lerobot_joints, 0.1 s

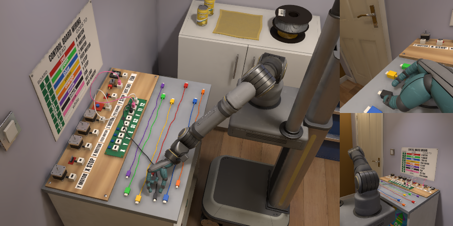R joints -82 57 -34 95 -20 -28 108, 381 518 886, -14 75 -65, 98 18 0, 12, tips 13 22 104, 13 57 106, 6 36 62. Torso joints 571. Base. Camera 173 1101 1960, 17 -65 -74, -97 -26 0
{"j1.pos": -81.9, "j2.pos": 56.6, "j3.pos": -33.9, "j4.pos": 95.5, "j5.pos": -20.0, "j6.pos": -28.2, "j7.pos": 107.8, "grip.pos": 15, "thumb_x.pos": 12.7, "thumb_y.pos": 22.0, "thumb_z.pos": 104.3, "index_x.pos": 13.0, "index_y.pos": 56.8, "index_z.pos": 105.6, "middle_x.pos": 5.7, "middle_y.pos": 36.1, "middle_z.pos": 61.9, "t1.pos": 571.0, "forward.pos": 0.0, "left.pos": 0.0, "turn_left.pos": 0.0}

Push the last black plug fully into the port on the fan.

{"j1.pos": -82.0, "j2.pos": 60.3, "j3.pos": -33.3, "j4.pos": 92.5, "j5.pos": -17.1, "j6.pos": -28.0, "j7.pos": 107.1, "grip.pos": 15, "thumb_x.pos": 12.9, "thumb_y.pos": 22.0, "thumb_z.pos": 104.2, "index_x.pos": 13.0, "index_y.pos": 57.0, "index_z.pos": 105.5, "middle_x.pos": 5.6, "middle_y.pos": 36.3, "middle_z.pos": 61.3, "t1.pos": 571.0, "forward.pos": 0.1, "left.pos": -0.1, "turn_left.pos": 0.0}
